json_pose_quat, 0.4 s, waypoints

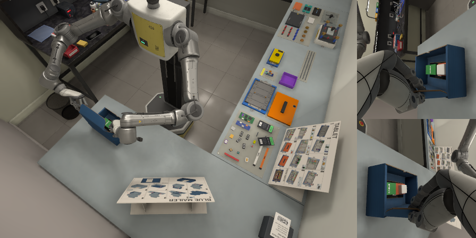R 664 -139 177, 43 43 -79, -70 72 1, 0, tips 17 40 133, 25 53 133, 8 57 134, -11 44 67. L 661 139 177, 45 -42 -79, 68 73 -1, 0, tips 17 -39 133, 26 -51 134, 6 -57 134, -11 -44 67. Base. Camera 786 677 1092, -40 -28 -87, -58 82 0
{"right": {"position": [0.664, -0.139, 0.177], "rotation": [0.297, -0.355, 0.877, 0.127], "gripper": 0.000, "thumb": [0.017, 0.040, 0.133], "index": [0.025, 0.053, 0.133], "middle": [0.008, 0.057, 0.134], "ring": [-0.011, 0.044, 0.067]}, "left": {"position": [0.661, 0.139, 0.177], "rotation": [0.301, 0.344, 0.881, -0.123], "gripper": 0.000, "thumb": [0.017, -0.039, 0.133], "index": [0.026, -0.051, 0.134], "middle": [0.006, -0.057, 0.134], "ring": [-0.011, -0.044, 0.067]}, "base": [0.000, 0.000, 0.000]}

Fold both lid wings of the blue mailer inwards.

{"right": {"position": [0.654, -0.126, 0.177], "rotation": [0.314, -0.247, 0.913, 0.088], "thumb": [0.019, 0.066, 0.122], "index": [0.022, 0.043, 0.129], "middle": [0.006, 0.045, 0.128], "ring": [-0.010, 0.045, 0.062]}, "left": {"position": [0.651, 0.126, 0.176], "rotation": [0.314, 0.234, 0.916, -0.083], "thumb": [0.020, -0.067, 0.121], "index": [0.022, -0.040, 0.128], "middle": [0.005, -0.048, 0.129], "ring": [-0.011, -0.045, 0.062]}}
